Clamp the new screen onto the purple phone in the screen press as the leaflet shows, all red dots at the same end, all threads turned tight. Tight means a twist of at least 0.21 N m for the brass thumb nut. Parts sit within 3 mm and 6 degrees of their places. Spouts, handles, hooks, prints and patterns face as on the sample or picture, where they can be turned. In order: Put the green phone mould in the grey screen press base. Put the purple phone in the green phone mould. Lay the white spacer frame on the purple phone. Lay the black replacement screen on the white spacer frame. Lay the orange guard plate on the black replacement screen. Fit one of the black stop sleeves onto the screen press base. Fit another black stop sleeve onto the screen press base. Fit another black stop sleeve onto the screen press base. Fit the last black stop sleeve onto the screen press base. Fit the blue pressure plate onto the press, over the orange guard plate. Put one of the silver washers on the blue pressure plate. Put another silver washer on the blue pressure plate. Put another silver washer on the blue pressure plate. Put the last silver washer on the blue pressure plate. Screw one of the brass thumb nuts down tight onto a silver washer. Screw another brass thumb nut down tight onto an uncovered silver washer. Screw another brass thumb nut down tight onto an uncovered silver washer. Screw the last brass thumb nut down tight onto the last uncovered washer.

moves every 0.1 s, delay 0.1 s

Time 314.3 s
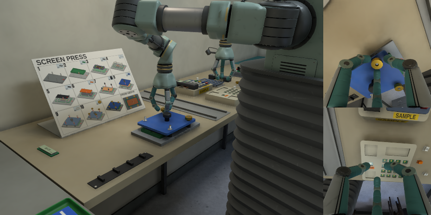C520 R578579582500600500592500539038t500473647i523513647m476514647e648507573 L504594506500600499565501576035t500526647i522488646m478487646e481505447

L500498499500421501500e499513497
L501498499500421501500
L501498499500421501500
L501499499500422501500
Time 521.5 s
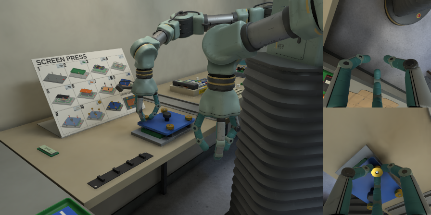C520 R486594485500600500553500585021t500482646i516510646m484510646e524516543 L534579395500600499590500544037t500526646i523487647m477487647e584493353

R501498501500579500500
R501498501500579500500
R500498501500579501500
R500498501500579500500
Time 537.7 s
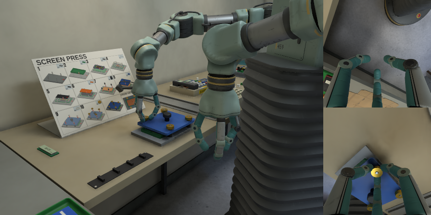C520 R486595485500600500543501590021t500481646i515508646m484510646e524515543 L534579395500600499590500544037t500526646i523487647m477487647e585494353

R501498500500570500500
R501498500499570500500
R501498500499570500500
R501498500499568500500
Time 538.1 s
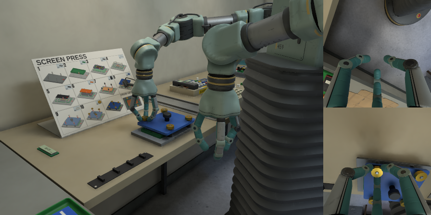C520 R486595486500600500593500536021t500481646i515509646m483510646e524517543 L534579395500600499590500544037t500526646i523487647m477487647e585494353

R501498500500562500500e502514499
R501498500500553500500
R500498500500536500500
hold
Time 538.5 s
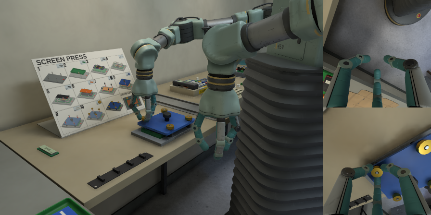C520 R486595486500600500596500471021t500481646i515508647m484510646e524521544 L534579395500600499590500544037t500526646i523487647m477487647e585494353

hold
hold
Rt500513494i480493489m515486490
hold
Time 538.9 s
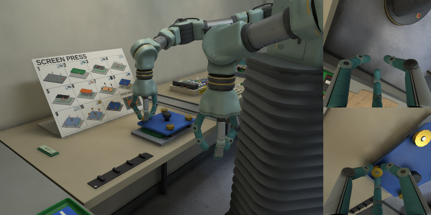C520 R486595485500600500592500461020t500481646i516508647m484511646e524522544 L534579395500600499590500544037t500526646i523487647m477487647e585494353

R500498500500501500500
R500498500500508500500
R500498500500516501500
R500498501499526501500i479494489m514485490
R500498501499532501500
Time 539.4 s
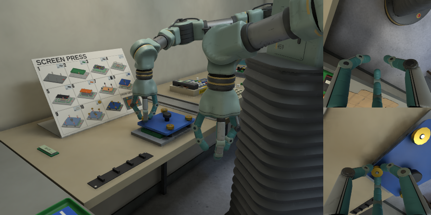C520 R486595485500600500588500452020t500481646i516508647m485511646e525523544 L534579395500600499590500544037t500526646i523487647m477487647e584494353

R500498501499537500500
R500498501500539500500
R500498501500540500500
R500498500500540500500i478497489m513483490
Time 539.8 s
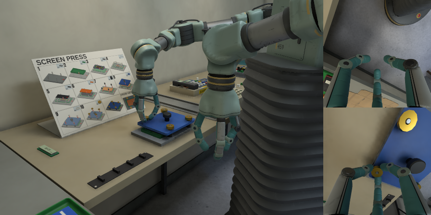C520 R487595485500600500563500422020t500482646i517506646m485512646e525525544 L534579395500600499590500544037t500526646i523487647m477487647e585494353

R500498500500540500500
R500498501500540500500i476500489m511481490
R500498501500541501500
R500498501500540501500i475502489m510479490
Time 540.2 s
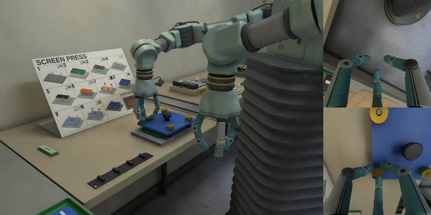C520 R487595485500600500525500403020t500482646i517505646m487513646e525527544 L534579395500600499590500544037t500526646i523487647m477487647e585494353

R499498501500537501500t501512494i475503489m509478490
R499498501499531500500
R500498502499522500500t501514494i479496490m507478491
hold
